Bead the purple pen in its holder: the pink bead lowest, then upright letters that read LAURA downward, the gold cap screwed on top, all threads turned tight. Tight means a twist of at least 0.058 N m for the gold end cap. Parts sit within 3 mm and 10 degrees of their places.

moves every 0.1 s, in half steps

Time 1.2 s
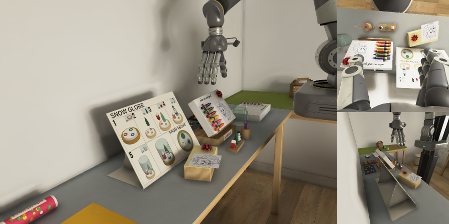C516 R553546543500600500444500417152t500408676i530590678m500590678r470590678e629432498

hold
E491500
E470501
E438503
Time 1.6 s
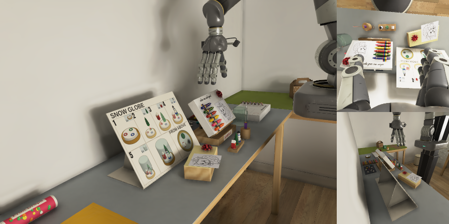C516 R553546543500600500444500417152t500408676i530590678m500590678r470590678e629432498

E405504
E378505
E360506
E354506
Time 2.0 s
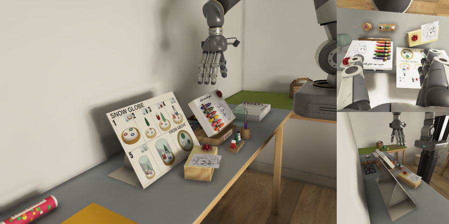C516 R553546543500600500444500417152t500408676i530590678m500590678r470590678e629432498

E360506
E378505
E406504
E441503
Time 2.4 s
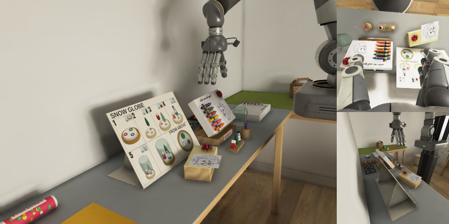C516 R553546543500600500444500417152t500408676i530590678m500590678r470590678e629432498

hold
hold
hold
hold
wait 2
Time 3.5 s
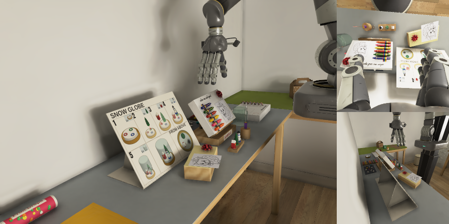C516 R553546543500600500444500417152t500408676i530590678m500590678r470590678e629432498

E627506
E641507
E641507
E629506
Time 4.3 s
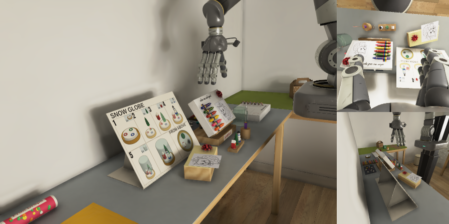C516 R553546543500600500444500417152t500408676i530590678m500590678r470590678e629432498

hold
hold
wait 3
Ri500502499r500502499
Ri500511495r500511495
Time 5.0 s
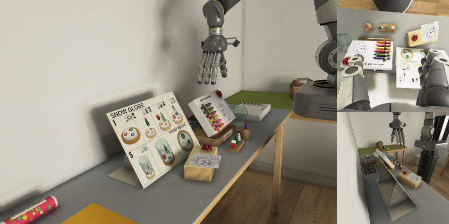C516 R553546543500600500444500417152t500408676i530591678m500590678r470591678e629432498

Ri500517491r500517491
Ri500523487r500523487
Ri500521487r500521487
Ri500518487r500518487
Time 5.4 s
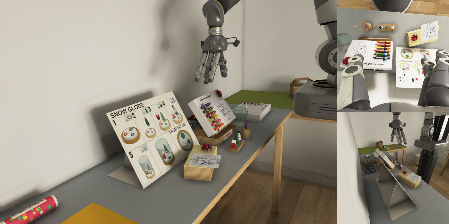C516 R553546543500600500444500417152t500407676i530618663m500590678r470618663e629432498

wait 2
Ri500503497r500503497
R497504510t500508500m500492500
R491510530t500512500m500488500
R482520556t500511500m500489500
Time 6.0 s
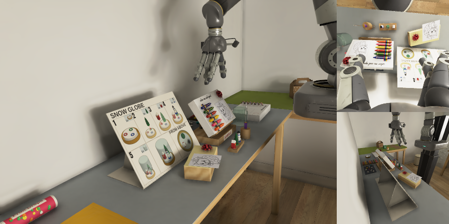C516 R552547546500600500444500417145t500414677i530622660m500582679r470622660e627432499

R476528581502498501500t500509499i500503497m500490499r500503497
R472534598t500507499m500489499
R470536604500498503500t500507500m500489500
R468538607502498504500t500507500m500488500
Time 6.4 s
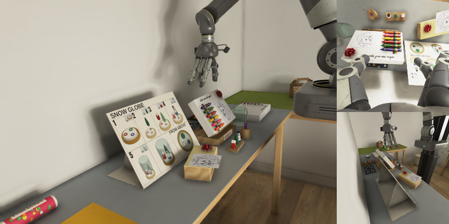C516 R546554565500600500445500416121t500424676i530621660m500569678r470621660e613438509

R467538609502496504500t500507500m500488500
R463538606t500508500m500488500
R460540604503498502500t500508499m500488500
R457542602505498503500t500508499m500488500
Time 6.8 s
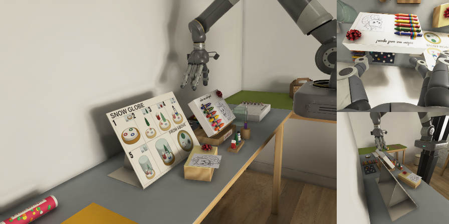C516 R538563589499600500447500415098t500433676i530621660m500554678r470621660e600450524

R455540601t500509500m500488500
R453540597502498504500t500509500m500488500
R450540594502498504500t500510500m500488500
R454534578t500510500m500488500
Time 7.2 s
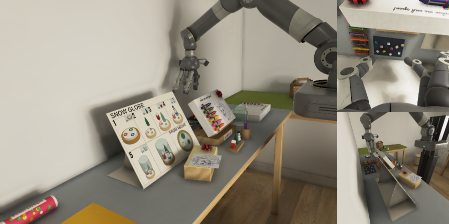C516 R528572610497600501448500415074t500443676i530621660m500540678r470621660e591468540

R464524558t500510500m500488500
R477512535505500503500t500512500m500488500
R491504513t500512500m500495500
Rt500512500m500495500
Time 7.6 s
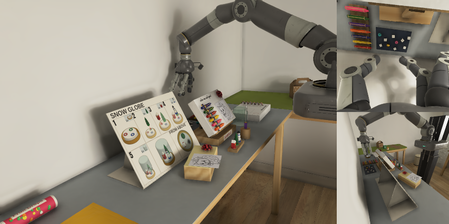C516 R523576619496600503448500415049t500455676i530621660m500527678r470621660e587478546

Rt500512500
Rt500512500
Rt500512500
Rt500506498i500503498m500490497r500503498
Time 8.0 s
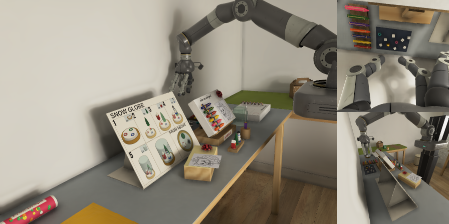C516 R523575619496600503448501415033t500468676i530621660m500524678r470621660e587477545

Rt500502500i500504497m500499500r500504497
R500506500t500505500m500499500
R498522499498504499500t500503500m500502501
R495544497498510499500t500504500e479526502
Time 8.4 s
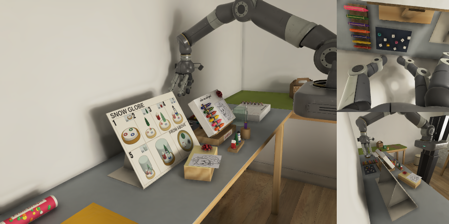C516 R523577618496600503447500415025t500473676i530624658m500521678r470624658e587478546

R490566493498516499500m500496499
R489584492498520499500t500506498i500498502m500489496r500498502
R490594493497522498500t500501500i500501499m500499500r500501499
R490596493497522498500t500505499i500499500m500495499r500499500
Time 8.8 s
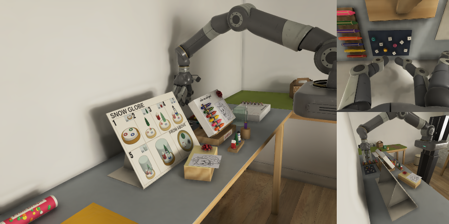C516 R520595617498600501435499424014t500477675i530622659m500515676r470622659e581488547

R491592491500520497500t500500501i500503497m500506502r500503497
R491580491501518498500i500504496m500505502r500504496
R493560493500512500500i500503497r500503497
R497538498499508502500i500503497r500503497
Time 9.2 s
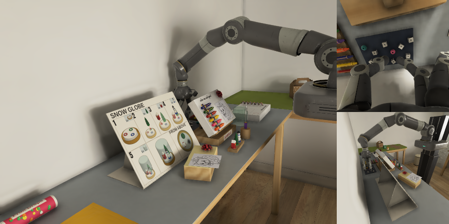C516 R518612615500600500426500433020t500477675i530621661m500520678r470621661e577500548

R498516499
Ri500503497r500503497
hold
Ri500503497r500503497
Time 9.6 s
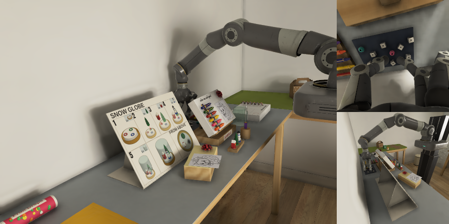C516 R518614615499600500424500434020t500477676i530618663m500521678r470618663e577501549

R502504501i500503497r500503497
R501514498i500503497r500503497
R501524498501500498500
R500532500i500505496r500505496
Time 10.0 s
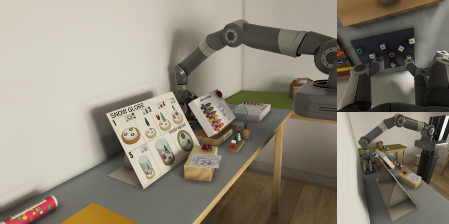C516 R518617615500600500424500434020t500477676i530616665m500521678r470616665e577503549

R500532500500500500500i500506495r500506495
R500528500r500505496
R502518501i500505496r500505496
Ri500505496r500505496
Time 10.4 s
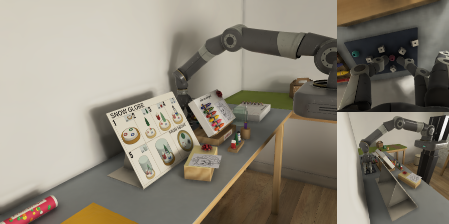C516 R518623615500600500424500434020t500477676i530619662m500521678r470620661e576507550

Ri500505496r500505496
Ri500503497
hold
Rr500502498
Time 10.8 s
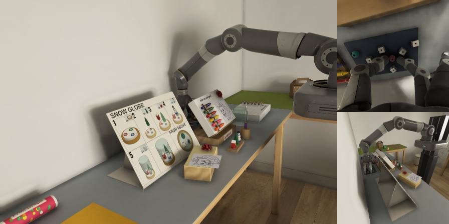C516 R518623615500600500424500434020t500477676i530624658m500521678r470623659e576507550

R500502500
R500504500
R500506500
R500504500
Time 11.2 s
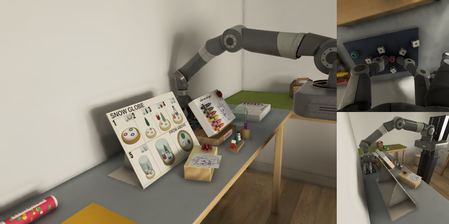C516 R518624615500600500424500434020t500477676i530624657m500521678r470623659e576508550

R500504500
R500500500
hold
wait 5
Rt500503500m500496500r500502498
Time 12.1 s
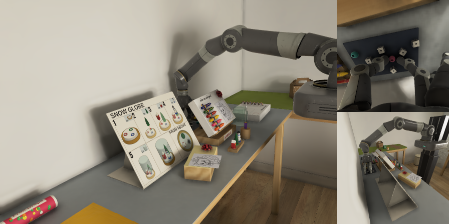C516 R518624615500600500424500434020t500477676i530624657m500521678r470623659e576508550

Rt500504500m500495500
Rt500504500m500494500
Rt500504500
Rt500502500i500499501m500496499r500502498
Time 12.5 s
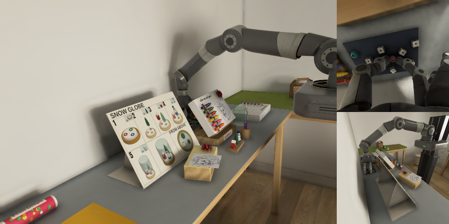C516 R518624615500600500424500434013t500481676i530624657m500517679r470622659e576508550

Rt500503499i500494505m500494497r500499501
Rt500502499i500493506r500497503
Rt500503499i500492506m500494498r500496503
Ri500492506r500496503
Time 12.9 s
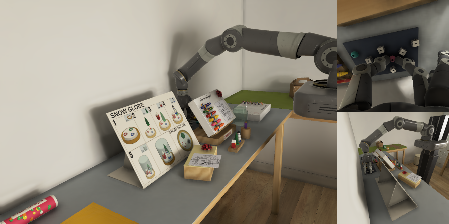C516 R518624615500600500424500434011t500481676i530617663m500515678r470618663e576508550

Ri500492506r500496503
Ri500493505r500495504
hold
R500496500
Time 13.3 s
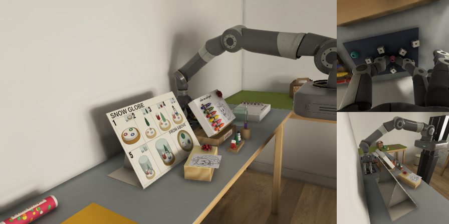C516 R518624615500600500424500434011t500481676i530609669m500515678r470613667e576508550

R500492500r500499500
R500486500t500504499r500501499
R501484498r500500499
Rr500497502
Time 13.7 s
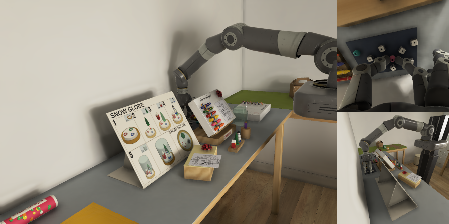C516 R519621615500600500424500434011t500481676i530609669m500515678r470612667e577506550

R500496500
Rr500496502
hold
R500496500
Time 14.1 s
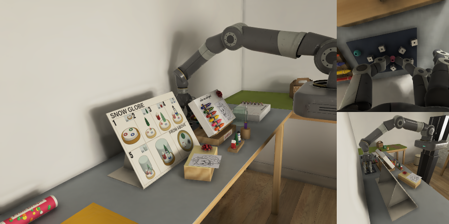C516 R519621615500600500424500434011t500481676i530609669m500515678r470607669e577505550

R500482500
R501462498
R505438493498498499500
R510420490
